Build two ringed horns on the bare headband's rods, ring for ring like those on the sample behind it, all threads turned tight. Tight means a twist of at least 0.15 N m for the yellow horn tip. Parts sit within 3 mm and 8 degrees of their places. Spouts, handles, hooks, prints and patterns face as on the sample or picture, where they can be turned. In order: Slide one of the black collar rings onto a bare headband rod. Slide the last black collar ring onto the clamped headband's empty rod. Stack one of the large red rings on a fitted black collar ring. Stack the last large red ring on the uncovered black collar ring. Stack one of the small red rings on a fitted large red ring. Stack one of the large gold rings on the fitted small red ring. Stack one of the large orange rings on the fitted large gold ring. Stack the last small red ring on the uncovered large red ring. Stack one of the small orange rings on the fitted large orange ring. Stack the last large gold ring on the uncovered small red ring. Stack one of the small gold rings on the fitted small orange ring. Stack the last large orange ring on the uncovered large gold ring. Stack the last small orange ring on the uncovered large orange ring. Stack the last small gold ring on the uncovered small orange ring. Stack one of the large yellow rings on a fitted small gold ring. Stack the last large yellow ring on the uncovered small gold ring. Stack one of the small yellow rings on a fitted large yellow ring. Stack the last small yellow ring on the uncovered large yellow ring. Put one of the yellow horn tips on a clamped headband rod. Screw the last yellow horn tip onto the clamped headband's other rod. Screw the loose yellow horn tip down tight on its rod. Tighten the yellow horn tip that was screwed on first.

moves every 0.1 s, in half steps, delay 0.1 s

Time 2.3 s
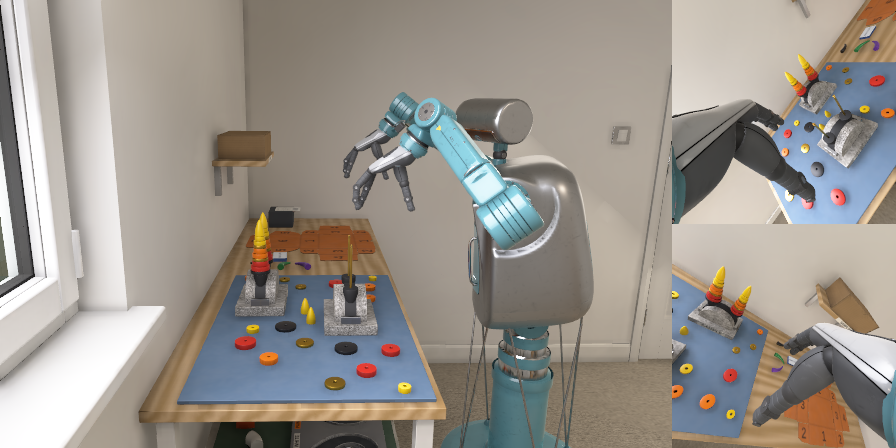C513 R523551640500600500404500527096t515488623i521606624m504606625e575518700 L528554545500600500596500473096t515512623i521394624m504394625e578548485

hold
E490495
E464483
E431468
E403455
E390449
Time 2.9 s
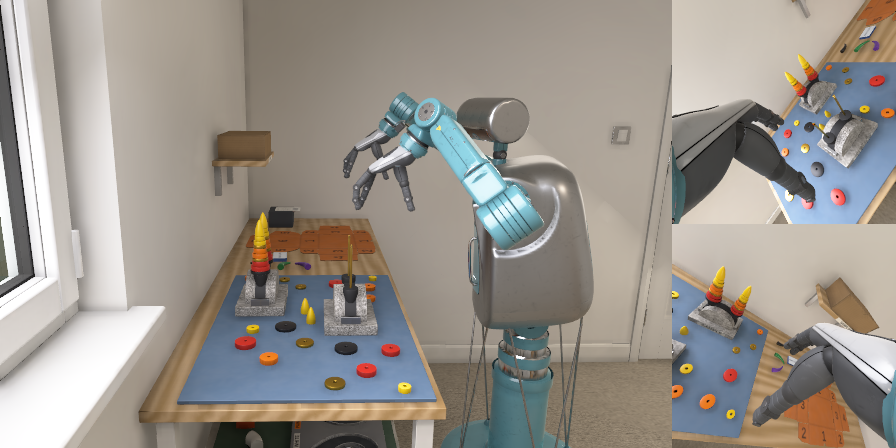C513 R523551640500600500404500527096t515488623i521606624m504606625e575518700 L528554545500600500596500473096t515512623i521394624m504394625e578548485

E398452
E425465
hold
hold
hold
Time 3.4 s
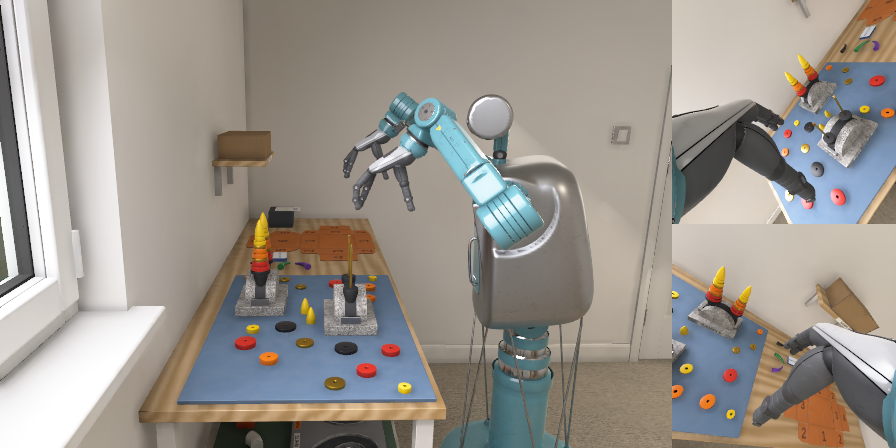C513 R523551640500600500404500527096t515488623i521606624m504606625e575518700 L528554545500600500596500473096t515512623i521394624m504394625e578548485

hold
hold
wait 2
B502503504
B506514515
B511528531
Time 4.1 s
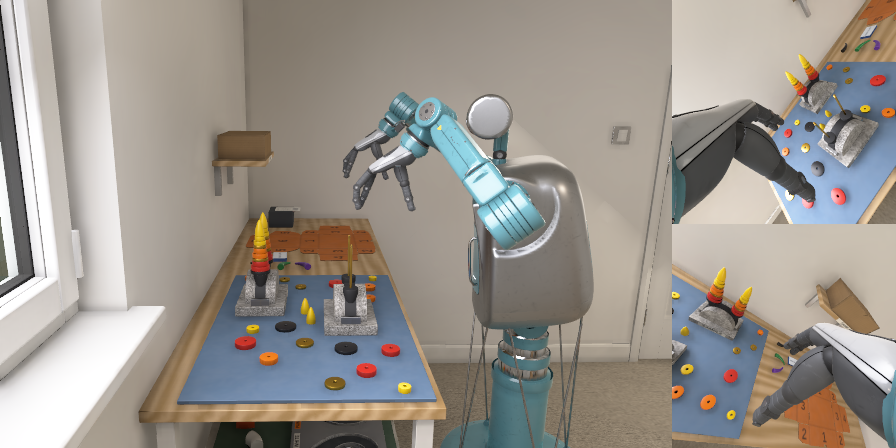C513 R523550639500600500404500526096t515488623i521606624m504606625e574518699 L528554543500600500596500474096t515512623i521394624m504394625e578548485

B516541545
B519549555
B520553558
B519551556
B516543548
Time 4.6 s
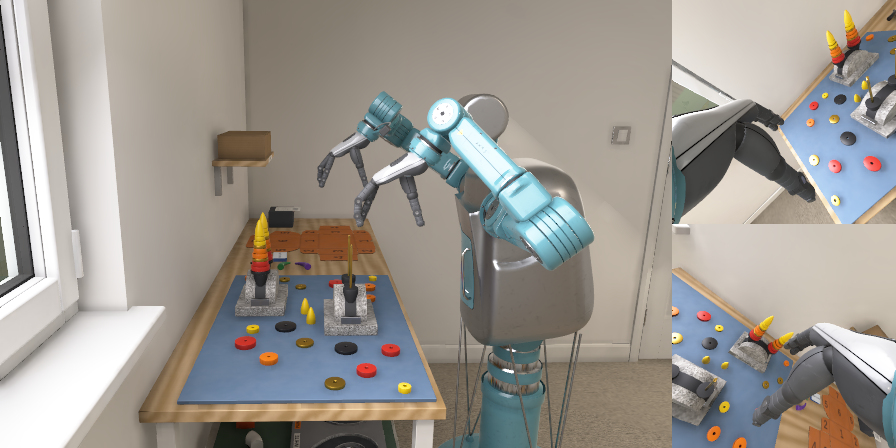C513 R504551594500600500400500508096t515488623i521606624m504606625e546518667 L527554502500600500600500492096t515512623i521394624m504394625e587548457

B512532536
B507518521
hold
hold
hold
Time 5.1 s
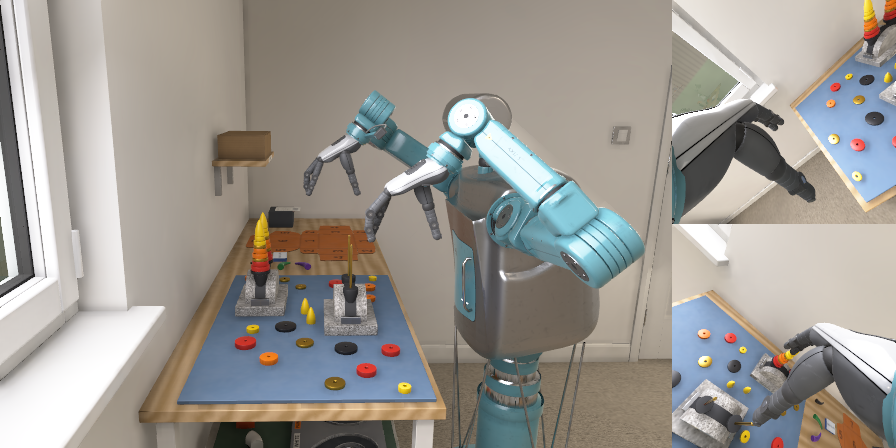C513 R498551571500600500400500499096t515488623i521606624m504606625e531518643 L530554481500600500600500501096t515512623i521394624m504394625e595548438

hold
hold
hold
hold
hold
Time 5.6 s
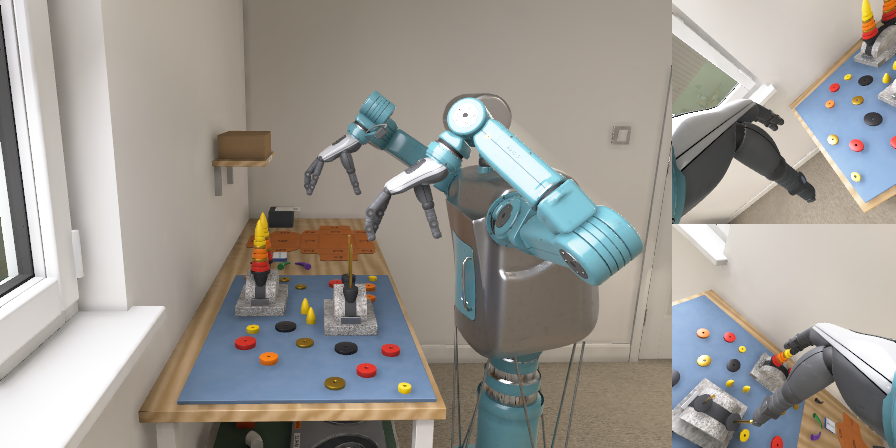C513 R499550572500600500400500499096t515488623i521606624m504606625e531518644 L530554482500600500600500501096t515512623i521394624m504394625e595548439

R502502496498500498500
R508506494492502494500
R514510488486502488500e500502508
R518512484480504482500e502500512
R526512478474506478500e502502516
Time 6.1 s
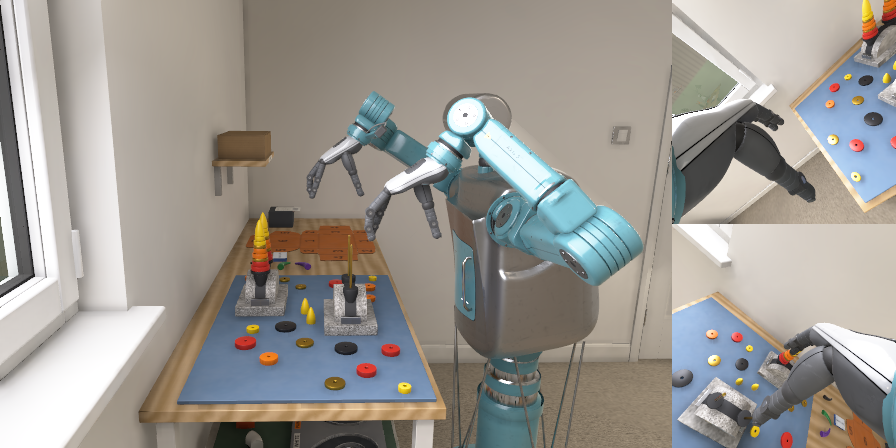C513 R501552570506600493400506500096t515488623i521606624m504606625e531519644 L530554481500600500600500501096t515512623i521394624m504394625e595548439

R534512472466508472500e502504520
R540508468460510464500e502504522
R546500465457516455500e502506524
R552494461453520449500e502508526
R554482459449526441500e502510530
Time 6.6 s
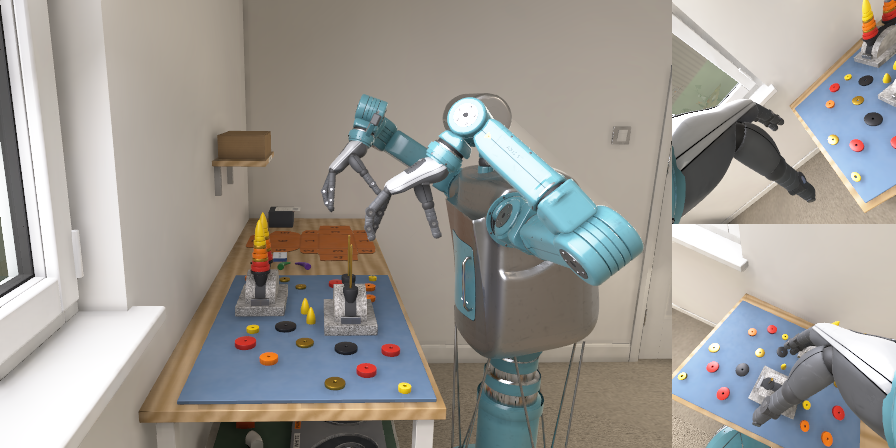C513 R512553560533585460407537503096t515488623i521606624m504606625e532520649 L530554481500600500600500501096t515512623i521394624m504394625e595548439

R552466461447530433500e502512532
R548450463445536425500e504512534
R540436466445540415500e506514538
R526422472445544407500e508514540
R506410482447548399500e508516540
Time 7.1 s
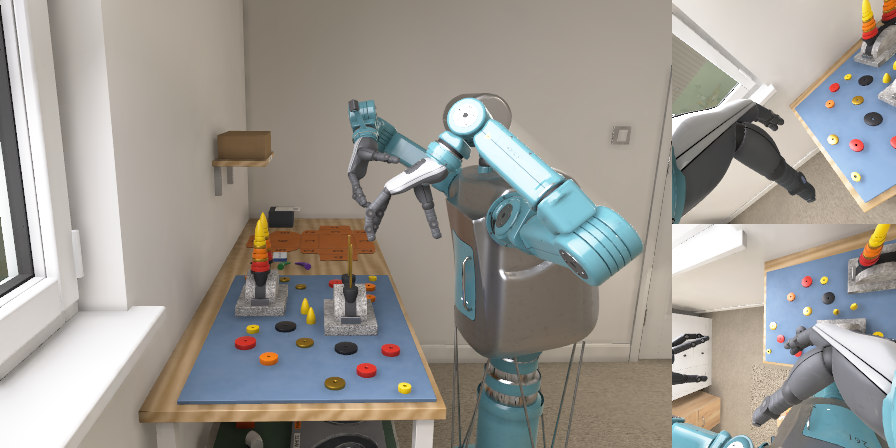C513 R525539549550524417450587495096t515488623i521606624m504606625e533522657 L530554481500600500600500501096t515512623i521394624m504394625e595548439

R484402494449552389500e510516540
R462400508449552381500e510518540
R438408521451552377500e512520542
R416422537452552371500e514520542
R399444553452550367500e514522540
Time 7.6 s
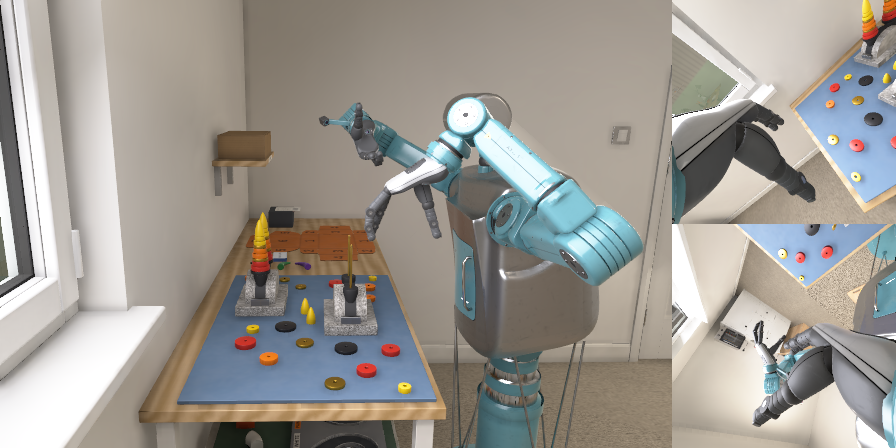C513 R514512550491456410536582456096t515488623i521606624m504606625e535526668 L530554481500600500600500501096t515512623i521394624m504394625e595548439

R387468567452548365500e516522540
R383496579454546365500
R385522589452546365500
R393546597450546367500
R403568607450548371500
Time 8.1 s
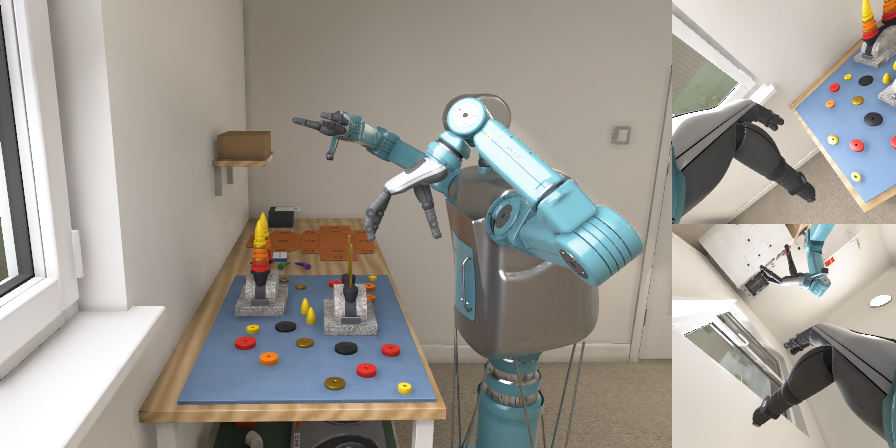C513 R482510571415488449553485416096t515488623i521606624m504606625e540531678 L530554481500600500600500501096t515512623i521394624m504394625e595548439

R415582615449550377500e524524538
R429590625451554385500e524530538
R446600631453556391500
R464602636455556397500
R482598634459554406500
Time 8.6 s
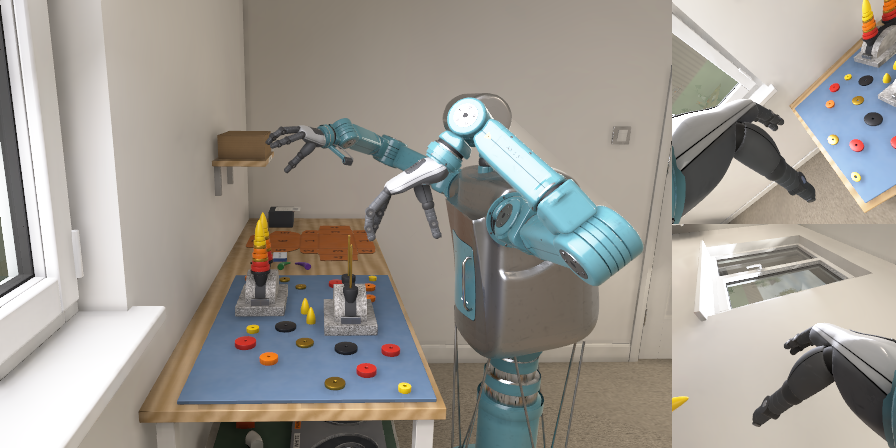C513 R463536603427564477464435433096t515488623i521606624m504606625e546538688 L530554481500600500600500501096t515512623i521394624m504394625e595548439

R498590628465552416500
R513580616469548424500
R525570602473540432500e528522526
R533558588477534442500e526522522
R535546572481528450500e524518518
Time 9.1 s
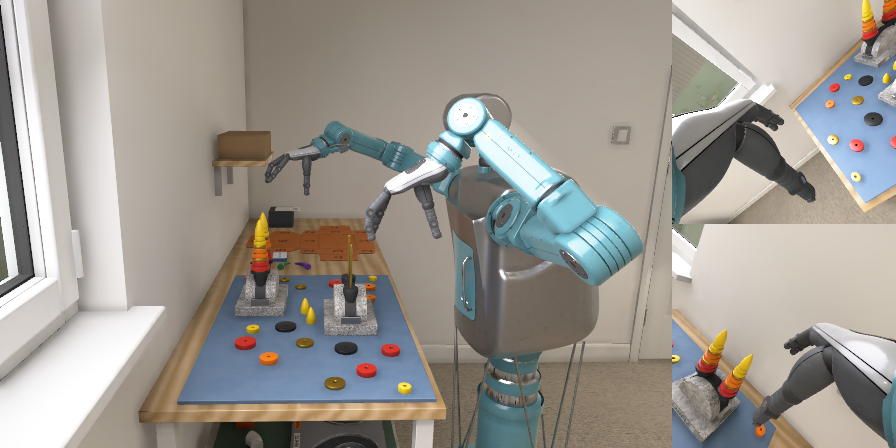C513 R467559634475593473408469477096t515488623i521606624m504606625e554543696 L530554481500600500600500501096t515512623i521394624m504394625e595548439

R533536558484522458500e520512514
R529526544486518466500e516510510
R524520532490514476500
R516512520494508484500
R508506510498504492500
